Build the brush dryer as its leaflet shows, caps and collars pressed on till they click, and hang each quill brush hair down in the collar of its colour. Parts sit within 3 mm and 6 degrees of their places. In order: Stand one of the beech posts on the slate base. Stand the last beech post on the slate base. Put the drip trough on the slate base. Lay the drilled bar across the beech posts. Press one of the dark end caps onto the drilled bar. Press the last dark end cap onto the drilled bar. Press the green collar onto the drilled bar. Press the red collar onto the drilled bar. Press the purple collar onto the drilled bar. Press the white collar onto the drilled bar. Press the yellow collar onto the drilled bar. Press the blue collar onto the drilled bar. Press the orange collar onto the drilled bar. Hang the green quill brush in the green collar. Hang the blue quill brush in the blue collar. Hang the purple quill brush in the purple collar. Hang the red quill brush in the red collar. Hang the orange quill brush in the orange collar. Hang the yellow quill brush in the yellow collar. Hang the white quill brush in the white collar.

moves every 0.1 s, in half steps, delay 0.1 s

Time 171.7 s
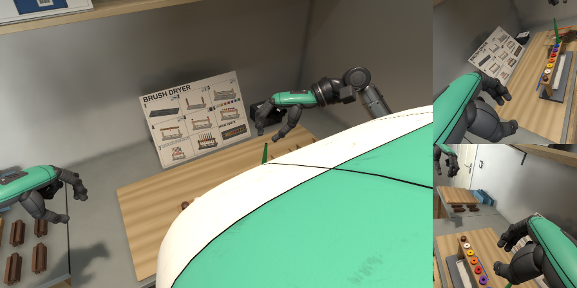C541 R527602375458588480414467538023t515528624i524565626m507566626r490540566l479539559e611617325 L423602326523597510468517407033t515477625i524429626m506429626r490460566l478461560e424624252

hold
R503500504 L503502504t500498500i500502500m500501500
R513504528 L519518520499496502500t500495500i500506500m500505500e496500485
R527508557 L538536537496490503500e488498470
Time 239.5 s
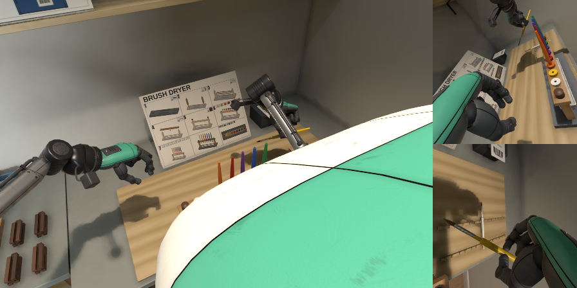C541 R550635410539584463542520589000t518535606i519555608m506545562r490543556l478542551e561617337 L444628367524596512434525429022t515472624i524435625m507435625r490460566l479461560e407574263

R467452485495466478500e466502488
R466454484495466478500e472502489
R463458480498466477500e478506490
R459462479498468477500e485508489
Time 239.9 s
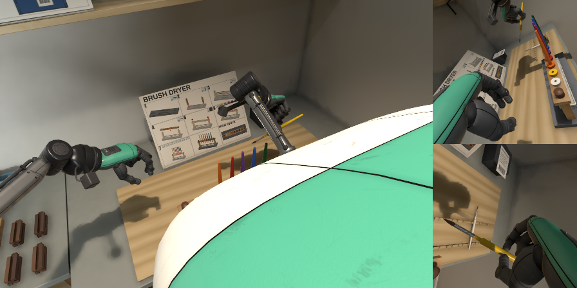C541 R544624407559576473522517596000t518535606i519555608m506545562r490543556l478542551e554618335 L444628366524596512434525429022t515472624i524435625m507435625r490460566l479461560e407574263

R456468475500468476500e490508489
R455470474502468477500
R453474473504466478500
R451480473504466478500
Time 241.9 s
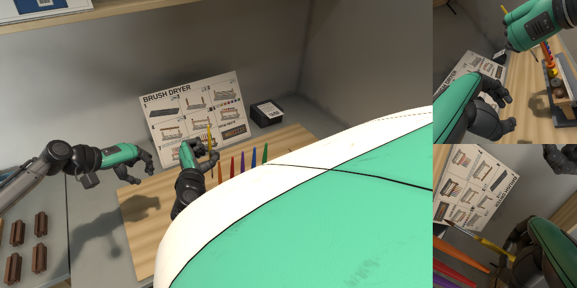C541 R489616378564507577423502564000t518535606i519555608m506545562r490543556l478542551e557631322 L444628366524596512434525429022t515472624i524435625m507435625r490460566l479461560e407574263

R492528450511482494500
R512520450506490496500
R515510467503496499500
hold
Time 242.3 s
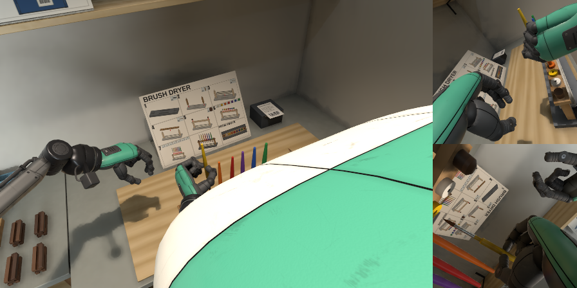C541 R488621368554499584416500554000t518535606i519555608m506545562r490543556l478542551e563634320 L444628366524596513434525429022t515472624i524435625m507435625r490460566l479461560e407574263

hold
R500498500500500500500
R500498500
hold
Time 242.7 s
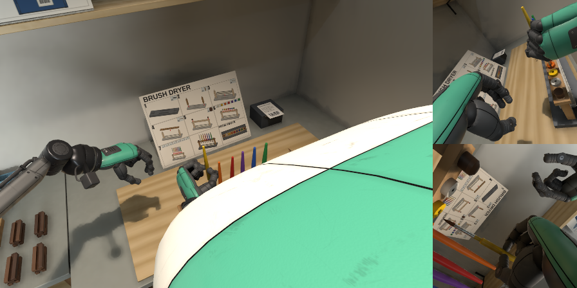C541 R488621368554499584416500554000t518535606i519555608m506545562r490543556l478542551e564635319 L443628367524596512434525429022t515472624i524435625m507435625r490460566l479461560e407574263

R500500500499500502500
R498500499497500505500
R497500501499500506500
R497498501499500506500
hold
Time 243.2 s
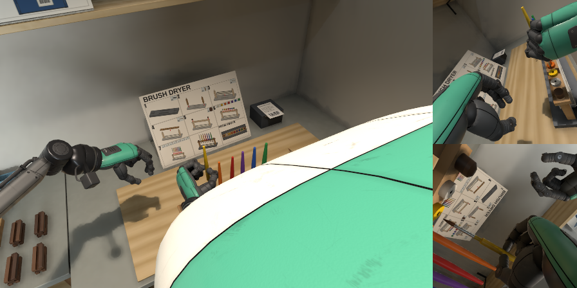C541 R488621368554501584416498554000t518535606i519555608m506545562r490543556l478542551e564635319 L444628366524596513434525429022t515472624i524435625m507435625r490460566l479461560e407574263

hold
hold
R501504498
R501510498
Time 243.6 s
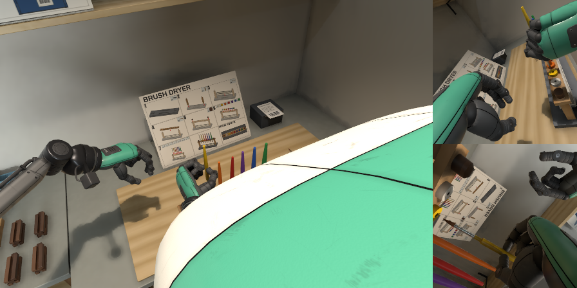C541 R488621368554503584416497554000t518535606i519555608m506545562r490543556l478542551e564635319 L444628366524596513434525429022t515472624i524435625m507435625r490460566l479461560e407574263

R500516500
R502520501
R500520500
R500518500
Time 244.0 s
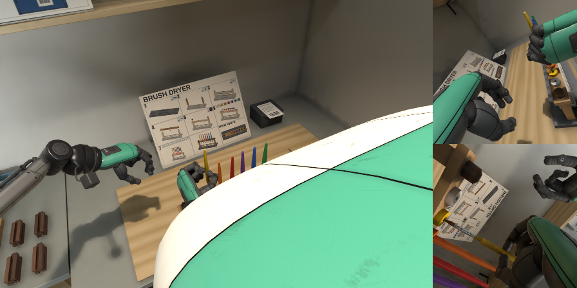C541 R488625368554502584416497554000t518535606i519555608m506545562r490543556l478542551e564635318 L444628366524596513434525429022t515472624i524435625m507435625r490460566l479461560e407574263

hold
hold
R501500498499500502500
hold
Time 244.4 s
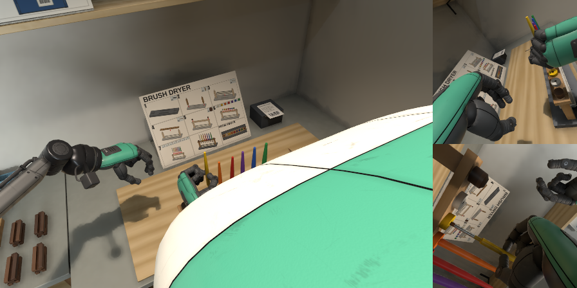C541 R488627368554502584416497554000t518535606i519555608m506545562r490543556l478542551e565636318 L444628366524596513434525429022t515472624i524435625m507435625r490460566l479461560e407574263

hold
R500514500
R500530500
R500540500
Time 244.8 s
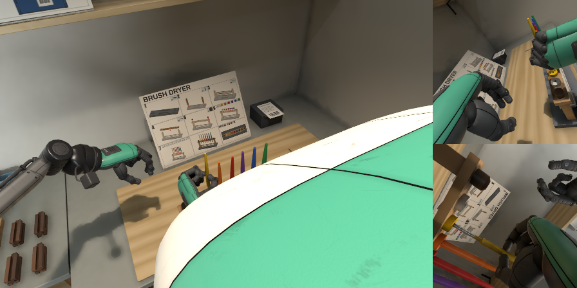C541 R488629368554503584416497554000t518535606i519555608m506545562r490543556l478542551e565636317 L444628366524596513434525429022t515472624i524435625m507435625r490460566l479461560e407574263

R502540501e505500498
R500538500t501504499i501495497
R500532500
R500526500
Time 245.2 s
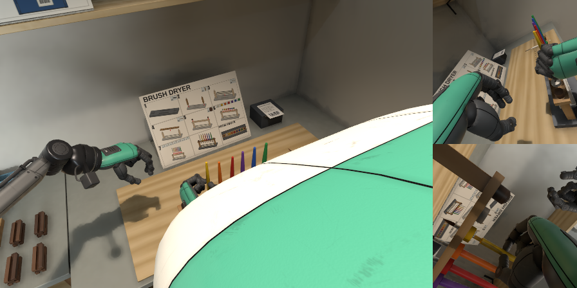C541 R488637368554503584416497554000t518535606i519555608m506545562r490543556l478542551e566636316 L444628366524596513434525429022t515472624i524435625m507435625r490460566l479461560e407574263

R500518500
hold
hold
hold
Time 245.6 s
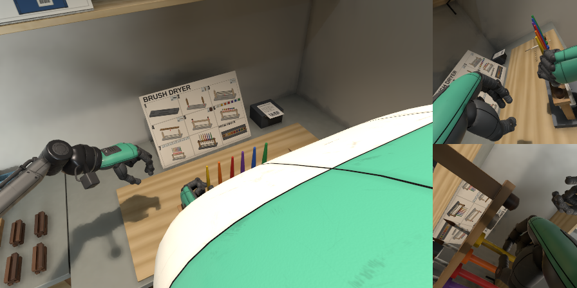C541 R488640368554503584416497554000t518535607i519555608m506545562r490543556l478542551e566637315 L444628366524596513434525429022t515472624i524435625m507435625r490460566l479461560e407574263

R500500500t500502499i500497498 L480500473
R500498500t500500499i500499500 L457500445499500502500
Rt500499500i500501500 L437500422
R498498495t500498500i500502500 L432498415497502501500
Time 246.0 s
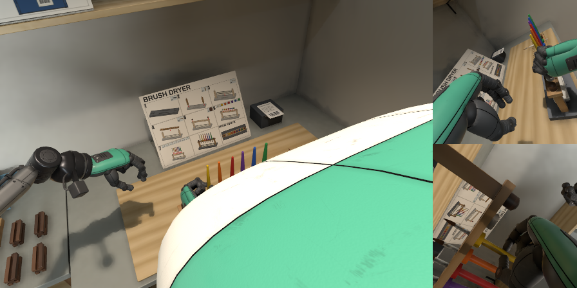C541 R488640368553503584416497554001t517534607i519555608m506545562r490543556l478542551e566637315 L438628359523597512434525429022t515472624i524435625m507435625r490460566l479461560e404574258

R490498484t500497501i500503500 L429500411497502501500e481496418
R484492473t500497501i500503500 L434500414497502501500
R484468473t500496501i499507500m500499504r500499504l500499503 L443500425
R490440480t500498499m500499506 L455500441497502501500
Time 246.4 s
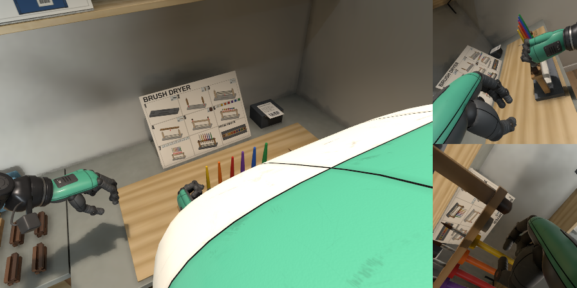C541 R486638364553503584416497554006t517531607i519559608m506545562r490543556l478542551e564637314 L424628342522597511433524429022t515472624i524435625m507435625r490460566l479461560e400574241

R502412492m500500507r500498507l501498506 L473500468
R514398502t500501499m500500506r500500504l500499503 L490500489
R538400518m500500506r500501503e514484531
R556412531r500500502l500500502
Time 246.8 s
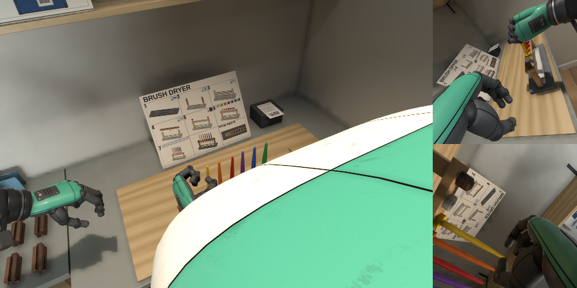C541 R486620363553503585416497553010t517530606i518564608m506544571r490541563l478540556e562636316 L420628336522597511433523430022t515472624i524435625m507435625r490460566l479461560e400575234

R576436545
R587462554m500500501
R594484559r500499501l501500502
R596494560500502500500e597480514
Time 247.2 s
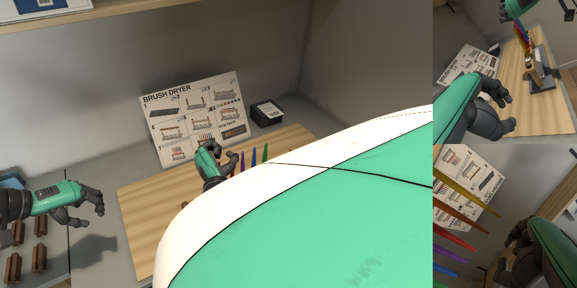C541 R502609373553503584416497553009t517530606i518564608m506544574r490541564l478539558e573633322 L420628336522597510433523430022t515472624i524435625m507435625r490460566l479461560e400575234

R593496561495512506500r500499501e576480511
R587496560490522513500r500500501
R579496557485528517500r500500501
R574496554484530519500
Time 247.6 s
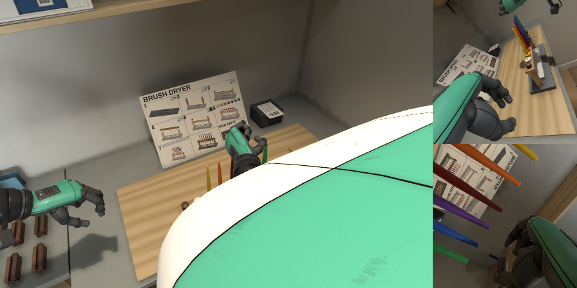C541 R521609385561511579421495562009t517530606i518564608m506544574r490540566l479539559e589630324 L420628336522597510433523430022t515472624i524435625m507435625r490460566l479461560e400575234

R569496550486530520500
R566496548488532521500
R565496546490532522500
R563496545489530524500e492492512
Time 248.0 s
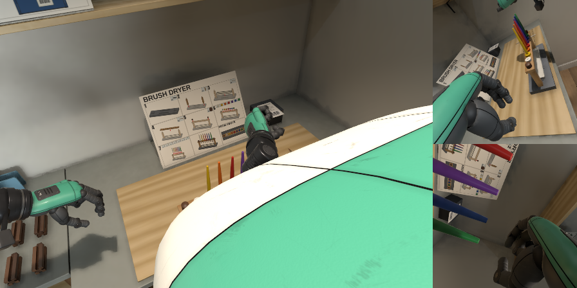C541 R536609395574528562438492578009t517530606i518564608m506544574r490540566l479539559e589629325 L420628336522597510433523430022t515472624i524435625m507435625r490460566l479461560e400575234

R559496543492530523500
R557494542493530523500
R556496541493530523500
R557494542495530524500
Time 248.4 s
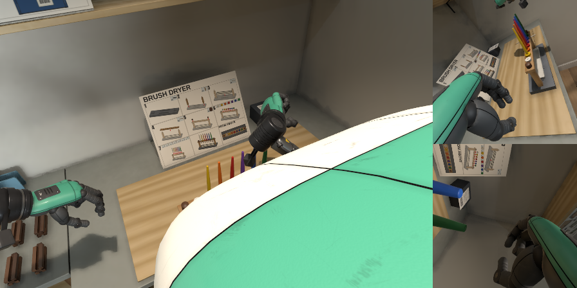C541 R548609403579544543458488590009t517530606i518564608m506544574r490540566l479539559e587628327 L420628336522597510433523430022t515472624i524435625m507435625r490460566l479461560e400575234

R556496541497530525500
R557498540497530525500
R555502539500530524500
R554512536502530525500
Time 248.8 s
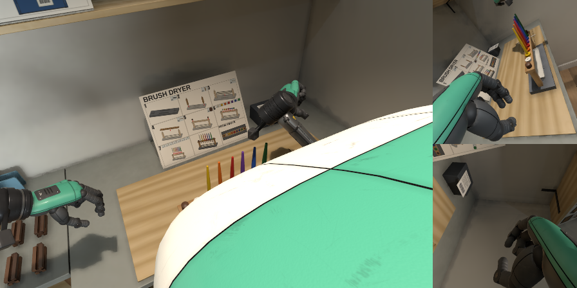C541 R560609411577559524481485597009t517530606i518564608m506544574r490540566l479539559e584626330 L420628336522597510433523430022t515472624i524435625m507435625r490460566l479461560e400575234

R548526534502530523500
R544536529502530523500
R536544526504530524500
R532550522506532525500
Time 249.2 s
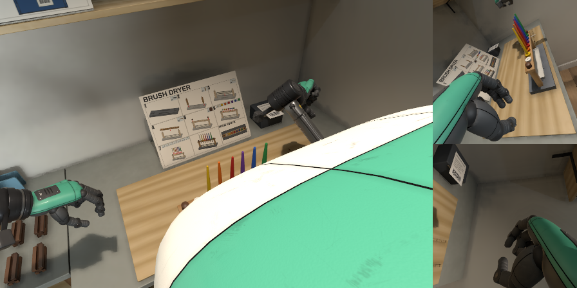C541 R569615417570571509505483598009t517530606i518564608m506544574r490540566l479539559e581625331 L420628336522597510433523430022t515472624i524435625m507435625r490460566l479461560e400575234

R527556517509532524500
R522558515510530522500
R520560514510530522500
R517562510511530523500
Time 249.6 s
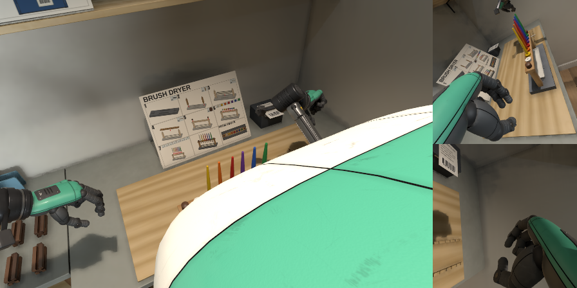C541 R574627421557582499530481593009t517530606i518564608m506544574r490540566l479539559e577626331 L420628336522597510433523430022t515472624i524435625m507435625r490460566l479461560e400575234

R516564508512530521500
R514564507515530520500e493508492
R513566506515530520500
R511570505516530518500
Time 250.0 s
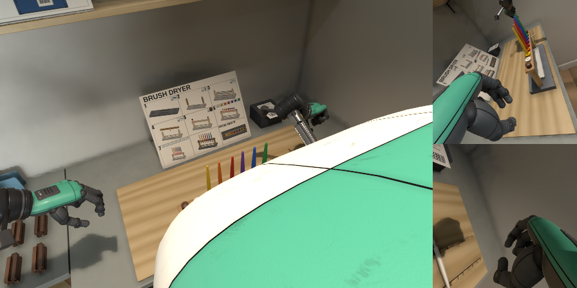C541 R577641422543590496552479583009t517530606i518564608m506544574r490540566l479539559e575628329 L420628336522597510433523430022t515472624i524435625m507435625r490460566l479461560e400575234

R509574504516530518500
R509574504518530517500
R508578502519530516500
R506582501519532516500
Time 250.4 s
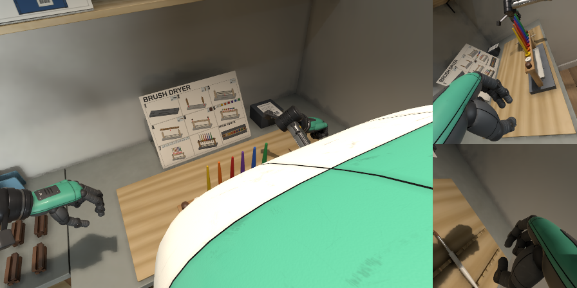C541 R578656423530595499571478567009t517530606i518564608m506544574r490540566l479539559e572630327 L420628336522597510433523430022t515472624i524435625m507435625r490460566l479461560e400575234

R504588500520532514500
R504588500521530512500
R501580498515522509500
R501562498512514508500e502498501
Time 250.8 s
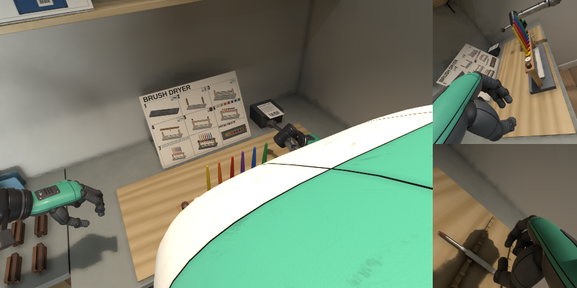C541 R579675423522597506586478547009t517530606i518564608m506544574r490540566l479539559e569631325 L420628336522597510433523430022t515472624i524435625m507435625r490460566l479461560e400575234

R501534498e507498503
R503512499502502501500e506500501
hold
hold
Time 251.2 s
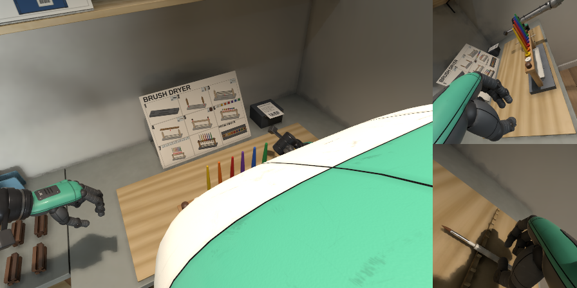C541 R579681423520598509588478542009t517530606i518564608m506544574r490540566l479539559e569630326 L420628336522597510433523430022t515472624i524435625m507435625r490460566l479461560e400574234

hold
hold
R498514499503500499500t500499500
R496528498504500500500
R497532496
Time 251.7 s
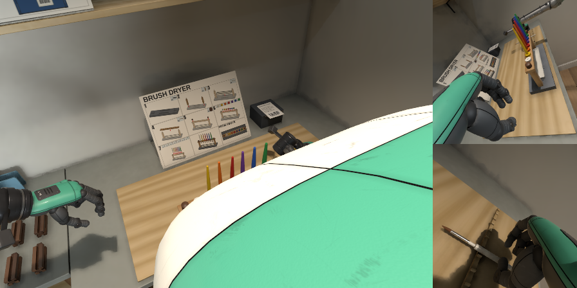C541 R579682424520598510588478542009t517530606i518564608m506544574r490540566l479539559e569631326 L420628336522597510433523430022t515472624i524435625m507435625r490460566l479461560e400575234

R498526499
R500516500
hold
hold
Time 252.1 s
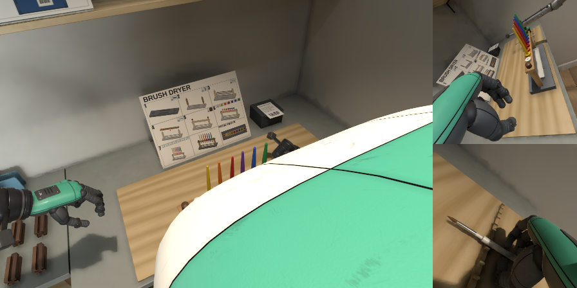C541 R579687423520597511588477542010t517529606i518564608m506544574r490540566l479539559e568630326 L420628336522597510433523430022t515472624i524435625m507435625r490460566l479461560e400575234

Rt500503500i500497500
Rt500505500i500495500
Ri501495500
Rt500503500i501494500
Ri501494500
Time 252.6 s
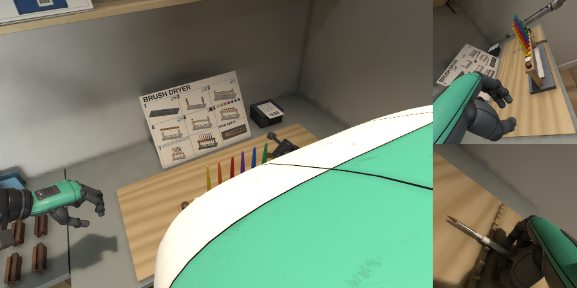C541 R579687423520597511588478542004t517533606i518560608m506544574r490540566l479539559e568630326 L420628336522597510433523430022t515472624i524435625m507435625r490460566l479461560e400575234

Rt500502500i500494500
Rt500499500i500499499
Rt500500499i500498498m500500499r500500499
Rt501503497i501496496m500500497r500500497l500500497
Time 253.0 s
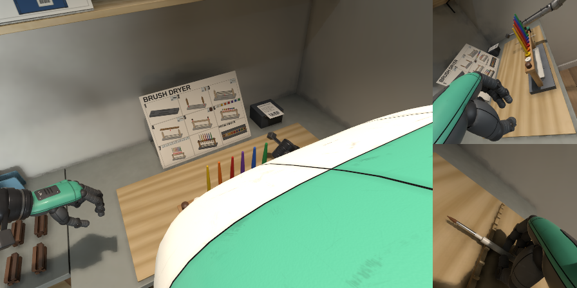C541 R579687423520597511588477542000t517534607i518556609m506544574r490540566l479539559e568630326 L420628336522597510433523430022t515472624i524435625m507435625r490460566l479461560e400575234

Ri501496498
R500498500t501505498i501496499m500500497r500500497
R500492500t500504499m500500497r500500497l501501498
R500484500i501495498m500500497l501501498
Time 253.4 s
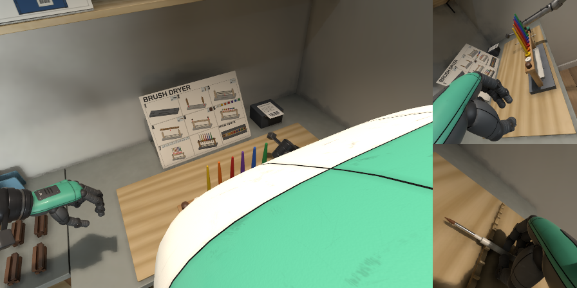C541 R579687423520597511588478542000t518535605i519555608m506544571r490540563l479540557e568631326 L420628336522597510433523430022t515472624i524435625m507435625r490460566l479461560e400575234

R500480500m500500497r500500497l501501498
R500480500t500505498m500500497r500500497l500500498
hold
Rt501505498m500500497r500501497l500500498
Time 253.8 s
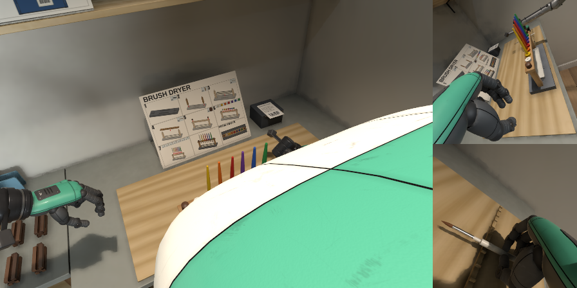C541 R578684423520597511588478542000t517535606i520554608m506544567r490540560l479541554e569631325 L420628336522597510433523430022t515472624i524435625m507435625r490460566l479461560e400575234

hold
R500498500
R499494502500498500500m500501498r499501499l500501499
R494470513495492497500
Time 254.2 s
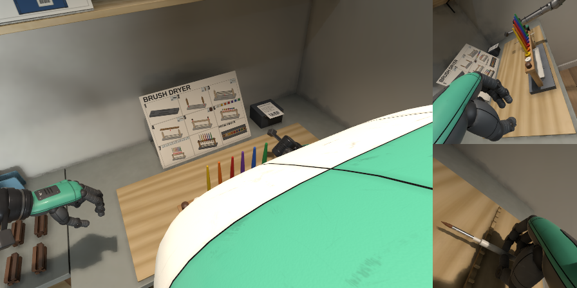C541 R579684423520597511588478542000t517535606i520554608m506544564r490541557l479541552e569631325 L420628336522597510433523430022t515472624i524435625m507435625r490460566l479461560e400575234

R485442526490484493500
R477418540486478491500r500502499
R470410546483472490500
R464408543482470487500
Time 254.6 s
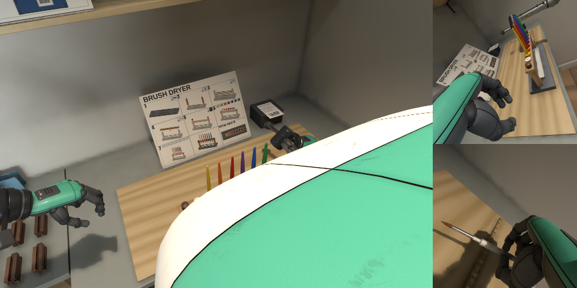C541 R576674428523597507583477551000t517535606i520554608m506545563r490542556l478542551e568628329 L420628336522597510433523430022t515472624i524435625m507435625r490460566l479461560e400575234

R463410538481468484500
R460416530483468485500
R457420526483468483500
R450428517484470482500
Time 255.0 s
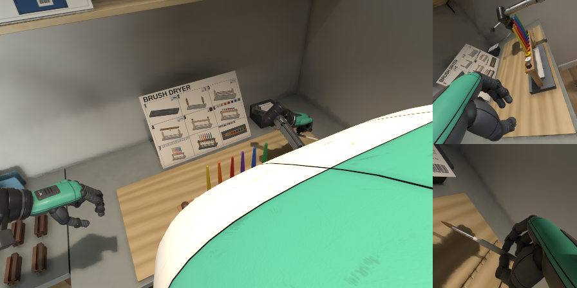C541 R569655436532595500567478571000t517535606i520554608m506545563r490543556l478542551e564619337 L420628336522597510433523430022t515472624i524435625m507435625r490460566l479461560e400575234

R445432509486470482500
R439442498486468482500
R434448489487468481500
R433460478488470479500
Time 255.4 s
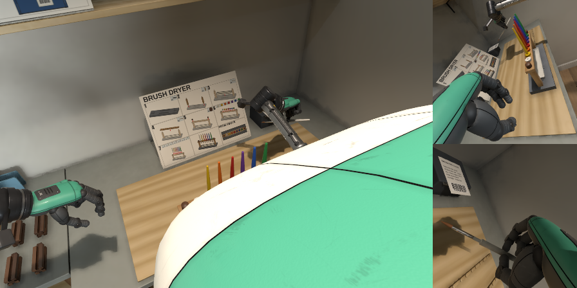C541 R558641438544590498546479586000t517535606i520554608m506545563r490543556l478542551e560614340 L420628336522597510433523430022t515472624i524435625m507435625r490460566l479461560e400575234

R430470470490470480500
R429480462490470480500
R431484459492468479500
R433484460493468477500
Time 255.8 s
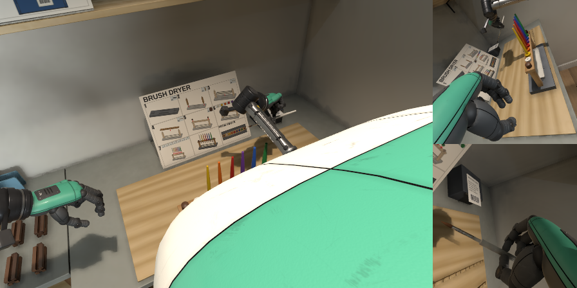C541 R544634432557582503524481595000t517535606i520554608m506545563r490543556l478542551e556616337 L420628336522597510433523430022t515472624i524435625m507435625r490460566l479461560e400575234

R434486458493470477500
R435484461495470478500
R434486458498470477500
R434484458498470477500
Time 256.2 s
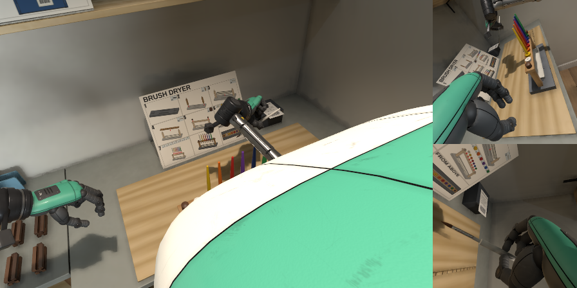C541 R531631424568572513499483599000t518535606i520554608m506545563r490543556l478542551e554620333 L420628336522597510433523430022t515472624i524435625m507435625r490460566l479461560e400575234

R434486458498470477500e496508489
R435484459500470476500
R435484459502470477500
R435486459504470478500
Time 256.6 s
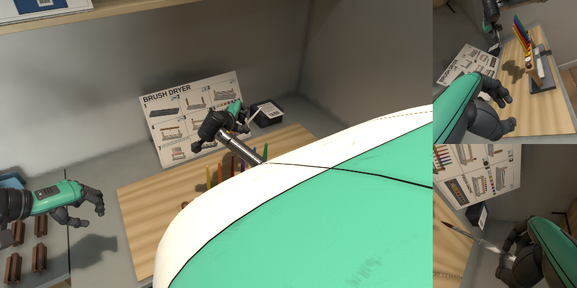C541 R518627416575560529475486596000t518535606i520554608m506545563r490543556l478542551e553623330 L420628336522597510433523430022t515472624i524435625m507435625r490460566l479461560e400574234

R435486459504468478500
R434486456505468476500
R433484455507470477500
R433484455508470477500
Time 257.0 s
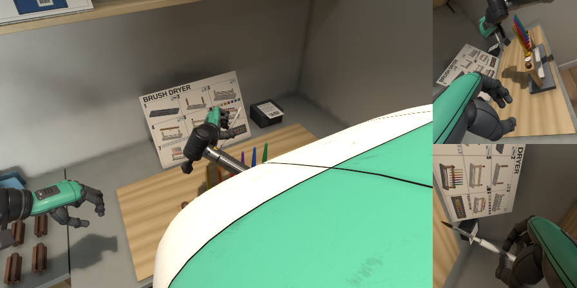C541 R504624408575546547452489587000t518535606i520554608m506545563r490543556l478542551e552625328 L420628336522597510433523430022t515472624i524435625m507435625r490460566l479461560e400575234

R433484455509470480500
R432484453511470481500
R433484451511468481500
R437486442514468480500
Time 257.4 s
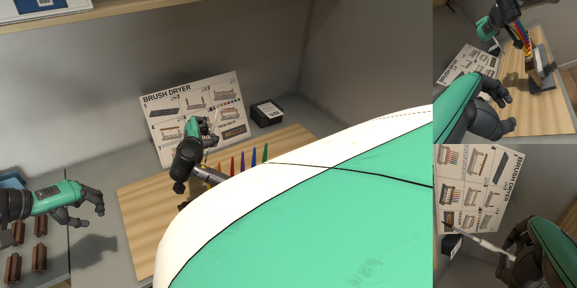C541 R490620399569532565433492574000t518535606i520554608m506545563r490543556l478542551e550626326 L420628336522597510433523430022t515472624i524435625m507435625r490460566l479461560e400575234

R442490431514470480500e504508495
R458496416515470483500
R475502407515470483500
R499510398517470483500
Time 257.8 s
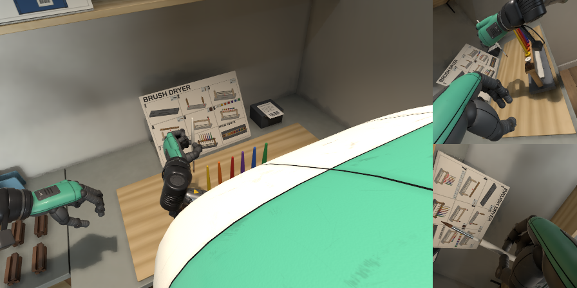C541 R477617386556516582418496557000t518535606i520554608m506545563r490543556l478542551e551628324 L420628336522597510433523430022t515472624i524435625m507435625r490460566l479461560e400575234

R516518399516472485500
R523524422513480491500
R520526452510488493500
R512518479504494495500
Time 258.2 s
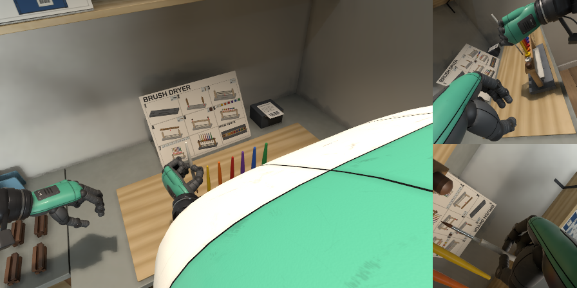C541 R478620367539502592408500539000t518535606i520554608m506545563r490543556l478542551e563633321 L420628336522597510433523430022t515472624i524435625m507435625r490460566l479461560e400575234

R503506493501498498500t502505497i500496498
hold
hold
R501500503503502504500
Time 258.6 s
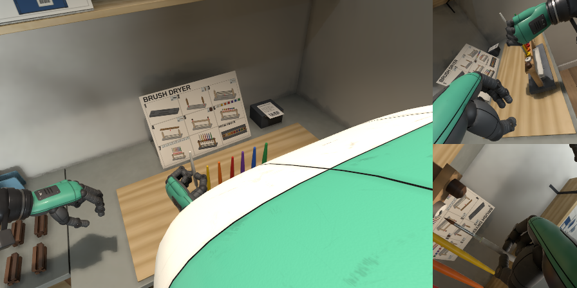C541 R479622364536499593407500536000t518535606i519554608m506545563r490543556l478542551e566634321 L420628336522597510433523430022t515472624i524435625m507435625r490460566l479461560e400575234

R499500502504500506500
R497500501506500507500
R499500502506500507500
R499500502
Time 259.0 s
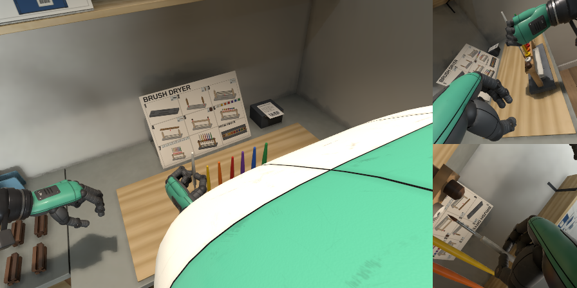C541 R479622364537498593407497537000t519535605i519554608m506545563r490543556l478542551e566634320 L420628336522597510433523430022t515472624i524435625m507435625r490460566l479461560e400575234

hold
hold
R500498500499500497500
R500498500498500495500e499494506
R500500500497500492500
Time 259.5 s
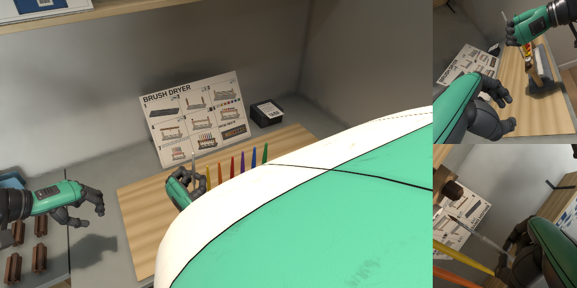C541 R479622364537497593407495537000t519535605i519554608m506545563r490543556l478542551e566634320 L420628336522597510433523430022t515472624i524435625m507435625r490460566l479461560e400575234

R499500502498500490500
R499500502497500492500t500504499i501495498
R500498500498500495500
hold
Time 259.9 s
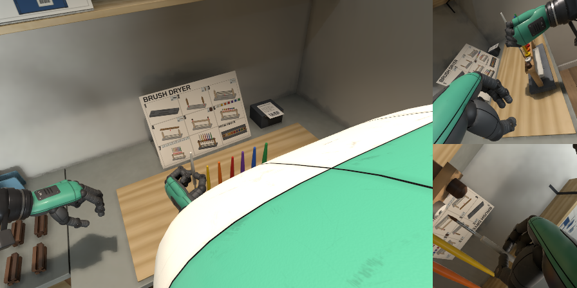C541 R479622365537497593407501537000t519535606i519554608m506545563r490543556l478542551e565633321 L420628336522597510433523430022t515472624i524435625m507435625r490460566l479461560e400575234

hold
hold
R500502500499500502500
R501506498497500505500
R501514498
